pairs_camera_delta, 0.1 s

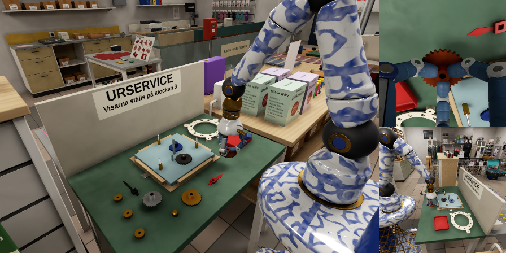R 143 95 804, 1 87 49, -100 0 2, 14, tips 0 -15 132, 14 7 132, -12 7 132. Base. Camera 549, -2 -87 -49

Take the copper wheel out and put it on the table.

position x=+27 y=+23 z=+12 rotation rx=+0.1 ry=+3.5 rz=+2.0 grip=-14 thumb thumb_x=+0 thumb_y=+12 thumb_z=-9 index index_x=-18 index_y=-10 index_z=-14 middle middle_x=+18 middle_y=-11 middle_z=-15 | base forward=+0 left=+0 turn_left=+0.0
